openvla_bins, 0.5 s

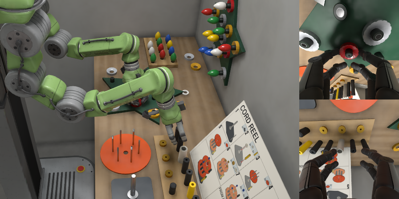R 98 114 1231, 28 68 68, -12 -68 73, 61, tips 18 -38 147, 18 38 147, -18 38 147, -18 -38 146. L -49 7 1475, 14 89 43, 83 -34 44, 44, tips 18 29 147, 18 -31 147, -18 -12 142, -18 12 142. Base. Camera 1879, 6 -74 -67

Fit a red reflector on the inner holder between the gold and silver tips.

128 128 128 128 128 128 123 128 128 128 128 128 128 128 128 128 128 128 128 138 119 120 128 128 128 127 128 138 128 128 119 128 128 111 131 128 145 131 128 128 128
